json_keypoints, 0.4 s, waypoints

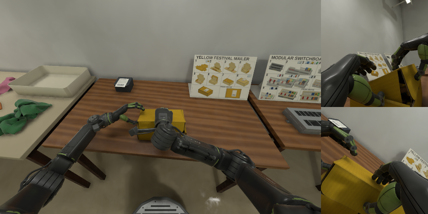R 461 4 125, 38 1 -93, 93 -3 38, 54, tips 14 10 124, 21 80 125, 4 76 123, -13 83 122, -28 85 109. L 508 113 110, -5 -91 -41, -56 36 -74, 58, tips 16 -17 122, 21 -90 126, 4 -89 126, -13 -90 122, -27 -91 109. Base. Head 0 45. Camera 97 1 587, 71 0 -70, 0 -100 0
{"right": {"points": [415.9, 3.1, 236.6, 426.8, 5.2, 111.5, 495.2, 3.3, 139.3], "thumb": [14.5, 9.6, 124.4], "index": [21.1, 80.3, 125.4], "middle": [4.3, 76.5, 123.2], "ring": [-12.6, 82.5, 121.6], "little": [-27.5, 85.0, 109.0]}, "left": {"points": [513.8, 222.0, 159.1, 486.4, 126.9, 80.9, 530.0, 98.6, 138.8], "thumb": [15.9, -16.6, 122.1], "index": [21.5, -89.5, 125.9], "middle": [4.1, -89.4, 125.5], "ring": [-12.8, -90.3, 122.1], "little": [-27.2, -90.9, 108.6]}, "base": [0.0, 0.0, 0.000], "head": [-0.001, 0.785]}

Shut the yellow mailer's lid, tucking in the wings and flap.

{"right": {"points": [417.0, 3.9, 220.8, 426.9, 4.8, 97.4, 484.4, 3.4, 117.0], "thumb": [14.6, 16.5, 124.4], "index": [21.1, 81.2, 125.4], "middle": [4.3, 78.2, 125.7], "ring": [-12.6, 82.4, 121.6], "little": [-27.4, 84.3, 109.0]}, "left": {"points": [513.8, 221.2, 149.0, 480.3, 130.9, 61.6, 536.7, 93.9, 136.0], "thumb": [1.6, 5.5, 119.2], "index": [21.4, -89.7, 125.9], "middle": [4.1, -88.7, 125.5], "ring": [-12.8, -90.5, 122.1], "little": [-27.5, -92.5, 108.7]}, "base": [0.2, -0.1, 0.000]}
